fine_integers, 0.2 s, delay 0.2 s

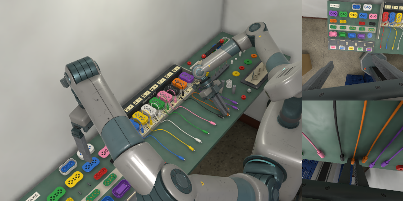R 346 -353 17, -69 17 -71, -24 -97 0, 11. L 523 378 522, 0 0 -100, 0 -100 0, 128. Base. Camera 68 801 1264, 38 -60 -70, -88 -48 -7
34591,-35298,1697,-27977,3456,11586,1139,52330,37839,52208,-31412,8,35,12800,0,0,0

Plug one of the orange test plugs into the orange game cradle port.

35127,-35545,3310,-28869,3574,9652,45,52380,37803,52205,-31407,9,25,12800,-14,9,1
